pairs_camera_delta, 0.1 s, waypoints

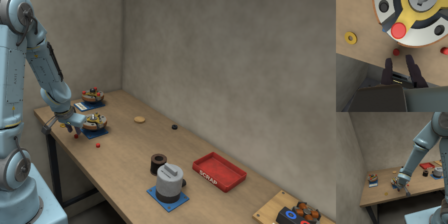R -388 70 1082, 2 71 70, 95 21 -24, 28. Camera 633, 9 -89 -46

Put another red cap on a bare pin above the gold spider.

position x=+1 y=+5 z=+6 rotation rx=+0.0 ry=+0.1 rz=+0.0
